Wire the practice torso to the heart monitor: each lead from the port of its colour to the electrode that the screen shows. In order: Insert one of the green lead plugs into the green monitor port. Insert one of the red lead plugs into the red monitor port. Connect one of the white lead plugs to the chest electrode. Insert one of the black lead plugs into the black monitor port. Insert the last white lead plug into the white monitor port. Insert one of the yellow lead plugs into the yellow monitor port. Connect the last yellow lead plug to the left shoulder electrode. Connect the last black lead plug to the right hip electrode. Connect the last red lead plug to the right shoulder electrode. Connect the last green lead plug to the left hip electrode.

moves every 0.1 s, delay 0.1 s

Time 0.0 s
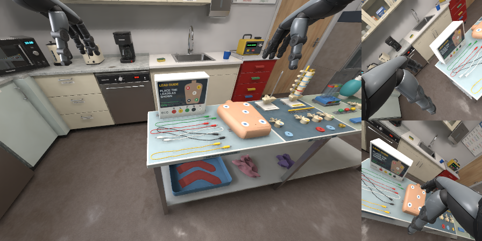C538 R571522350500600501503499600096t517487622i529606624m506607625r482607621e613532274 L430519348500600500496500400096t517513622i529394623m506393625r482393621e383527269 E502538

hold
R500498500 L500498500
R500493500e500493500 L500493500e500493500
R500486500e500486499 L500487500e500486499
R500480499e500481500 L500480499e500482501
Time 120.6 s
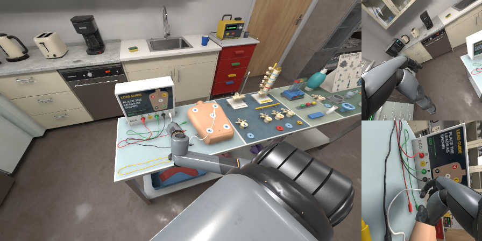C548 R496648362538576553432485572008t517529608i525564609m506543575r487540567e579612289 L371516283500600500558500419096t517513622i529394623m506393625r482393621e383524191 E464547

R508501475499516500500
R507504478500517499500
R505507481500517498500
R504509484500516498500e480510493
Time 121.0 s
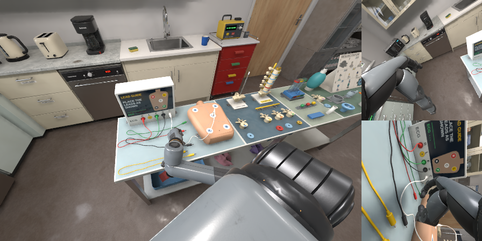C547 R500649351549577541452485586008t517529608i525564609m506543575r487540567e573618281 L371516283500600500558500419096t517513622i529394623m506393625r482393621e383524191 E464547

R504510486501517497500
R504511487501517496500
R503511487502517496500
R503511488503516496500
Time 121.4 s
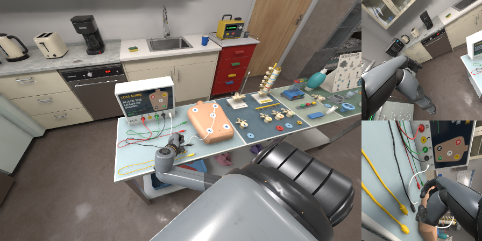C548 R502653345561574528474486595008t517529608i525564609m506543575r487540567e565622278 L371516283500600500558500419096t517513622i529394623m506393625r482393621e383524191 E464547

R503511489503514497500e479507489
R502509493501509498500e484505487
R501506497500504499500e490503489
R500503499
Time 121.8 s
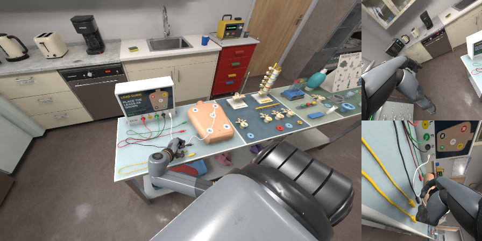C547 R504657341568571519490483598008t517529608i525564609m506543575r487540567e556625273 L371516283500600500558500419096t517513622i529394623m506393625r482393621e383524191 E464547

R500503499
hold
hold
hold
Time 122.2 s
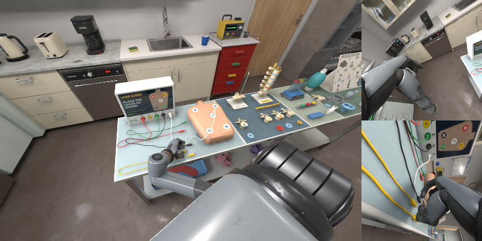C548 R504658340568571519490483598008t517529608i525564609m506543575r487540567e555625272 L371516283500600500558500419096t517513622i529394623m506393625r482393621e383524191 E464547

R500502500
R500506500500500499500
R500509499
R500509499
R500508499
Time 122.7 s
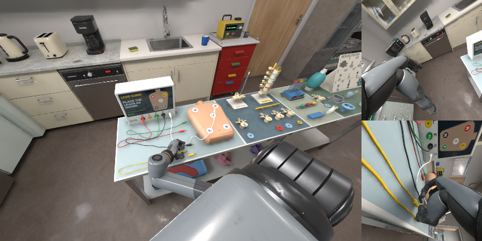C547 R503660340569570519490483598008t517529608i525564609m506543575r487540567e555625272 L371516283500600500558500419096t517513622i529394623m506393625r482393621e383524191 E464547

R500506500
R500505500
R501504500
Rt500504500i499495500
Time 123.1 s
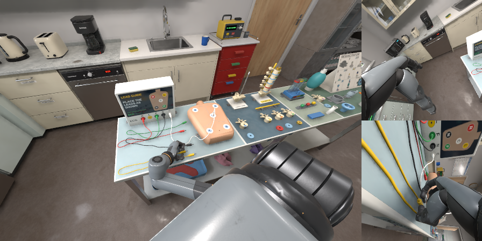C547 R504663340569570519490483598008t517529608i525564609m506543575r487540567e555625272 L371516283500600500558500419096t517513622i529394623m506393625r482393621e383524191 E464547

R500501500501500499500
Ri499495500
R500500500500500500500t500503500i499495500
Ri499495500
